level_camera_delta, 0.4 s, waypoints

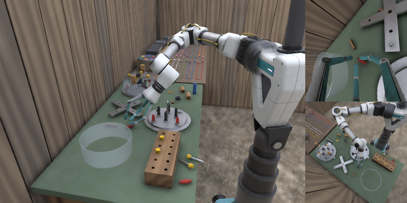R -128 578 946, -67 73 -12, 72 68 12, 26, tips 0 -19 199, 17 10 200, -16 10 199. Base. Camera 625, -1 45 89, 100 2 0

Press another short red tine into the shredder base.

R500519500500488500501t500501500i500500500m500500500 B500500500
